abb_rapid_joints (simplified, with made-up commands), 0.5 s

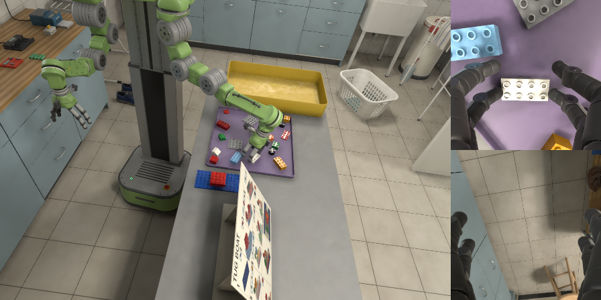R joints -5 -37 95 59 108 162 22, 428 -166 107, 0 0 -100, 0 100 0, 126, tips 18 -74 147, 18 74 147, -18 74 147, -18 -74 147. L joints 64 21 59 13 49 -132 -40, 297 640 28, -8 -18 -98, -91 41 0, 56, tips 18 36 147, 18 -36 146, -18 -36 147, -18 36 146. Torso joints 736. Base. Camera 1301 673 1044, -69 -11 -71, -24 97 8
T_ROB_R: MoveAbsJ [-4.9,-37.1,95.2,59.5,107.5,162.1,22.5], v10, fine, tool0;
T_ROB_R: g_MoveTo 126.1;
T_ROB_R: Set_thumb [18.4,-73.8,146.7];
T_ROB_R: Set_index [18.4,73.6,146.7];
T_ROB_R: Set_middle [-18.4,73.6,146.7];
T_ROB_R: Set_ring [-18.4,-73.6,146.7];
T_ROB_L: MoveAbsJ [64.2,21.2,59.2,13.2,48.8,-132.2,-39.7], v10, fine, tool0;
T_ROB_L: g_MoveTo 56.3;
T_ROB_L: Set_thumb [18.4,36.4,146.8];
T_ROB_L: Set_index [18.4,-35.9,146.2];
T_ROB_L: Set_middle [-18.4,-36.0,146.6];
T_ROB_L: Set_ring [-18.4,36.3,146.2];
Set_torso [735.9];
Set_base [0.0,0.0,0.0];

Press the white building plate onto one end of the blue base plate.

T_ROB_L: MoveAbsJ [64.2,20.9,58.9,13.7,48.5,-131.7,-40.1], v10, fine, tool0;
T_ROB_L: g_MoveTo 46.1;
T_ROB_L: Set_thumb [18.4,31.4,146.8];
T_ROB_L: Set_index [18.4,-30.9,146.2];
T_ROB_L: Set_middle [-18.4,-36.4,146.6];
T_ROB_L: Set_ring [-18.4,31.3,146.2];
Set_base [0.2,0.2,0.0];
